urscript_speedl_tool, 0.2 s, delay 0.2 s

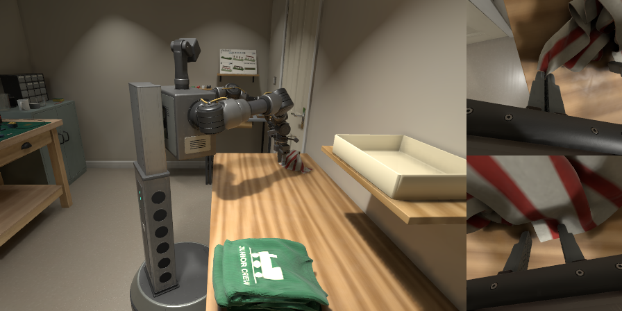R 300 551 1422, 7 100 6, 30 4 -95, 40. L 304 511 1590, 24 95 -19, -37 -9 -92, 3. Base. Camera 566, 1 34 94, 100 -2 0

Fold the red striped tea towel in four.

speedl(in_tool([-0.001, 0.008, 0.002, -0.21, 0.03, -0.01]), a=5) # right
rq_move(188) # right
speedl(in_tool([0.000, 0.000, 0.000, 0.00, 0.00, 0.00]), a=5) # left
rq_move(255) # left
set_base([0.000, 0.000, 0.00])
